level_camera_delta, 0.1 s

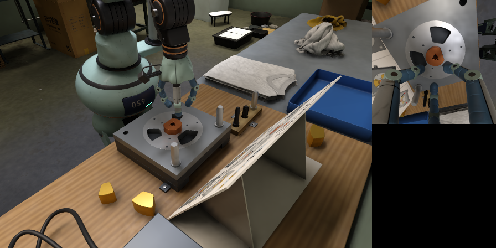R -32 387 567, 0 100 0, -2 0 100, 43, tips 0 -29 146, 26 15 146, -26 15 146. Base. Camera 533, -2 62 78, 100 3 0

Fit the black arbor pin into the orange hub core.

R540483521501503500491t500506499i491495497m509495497
